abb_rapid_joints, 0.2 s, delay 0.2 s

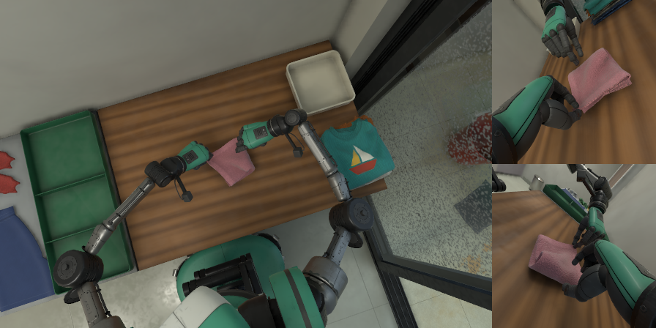R joints 55 52 -43 76 117 -80 -82, 526 -233 59, 2 32 -95, 0 95 32, 25, tips 16 19 124, 15 75 125, 6 44 74, -10 40 66, -21 40 60. L joints 76 24 -80 86 79 -43 -13, 535 -91 40, 5 -16 -99, -35 92 -16, 0, tips 16 -39 123, 16 -55 124, 6 -45 63, -10 -43 56, -22 -42 51. Torso joints 204. Base. Camera 301 -155 1164, 16 -5 -99, -32 -95 0
T_ROB_R: MoveAbsJ [54.5,52.2,-42.5,76.4,117.4,-80.0,-82.2], vmax, fine, tool0;
T_ROB_R: g_MoveTo 25.3;
T_ROB_R: Set_thumb [15.5,18.8,124.1];
T_ROB_R: Set_index [15.4,74.6,125.1];
T_ROB_R: Set_middle [6.5,43.7,73.9];
T_ROB_R: Set_ring [-9.9,40.2,66.3];
T_ROB_R: Set_little [-21.4,39.5,59.6];
T_ROB_L: MoveAbsJ [76.5,23.9,-79.6,86.2,78.6,-43.3,-13.2], vmax, fine, tool0;
T_ROB_L: g_MoveTo 0.0;
T_ROB_L: Set_thumb [15.5,-38.9,123.2];
T_ROB_L: Set_index [16.3,-55.4,124.1];
T_ROB_L: Set_middle [6.5,-44.7,62.9];
T_ROB_L: Set_ring [-10.0,-42.7,56.0];
T_ROB_L: Set_little [-21.8,-41.6,51.1];
Set_torso [203.9];
Set_base [0.0,0.0,0.0];

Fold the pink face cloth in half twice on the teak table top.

T_ROB_R: MoveAbsJ [60.3,45.3,-46.4,66.9,112.5,-87.8,-87.8], vmax, fine, tool0;
T_ROB_R: Set_thumb [15.4,18.9,123.9];
T_ROB_R: Set_index [15.5,75.2,125.0];
T_ROB_R: Set_middle [6.5,43.8,73.9];
T_ROB_R: Set_ring [-10.0,40.4,65.5];
T_ROB_R: Set_little [-21.0,39.5,59.4];
T_ROB_L: MoveAbsJ [76.5,24.0,-79.6,86.2,78.6,-43.3,-13.2], vmax, fine, tool0;
T_ROB_L: Set_thumb [15.7,-46.1,120.9];
T_ROB_L: Set_index [17.4,-47.7,121.3];
T_ROB_L: Set_middle [6.4,-44.5,62.6];
T_ROB_L: Set_ring [-10.1,-43.0,55.9];
T_ROB_L: Set_little [-21.4,-41.4,51.4];
Set_base [0.0,0.2,0.0];
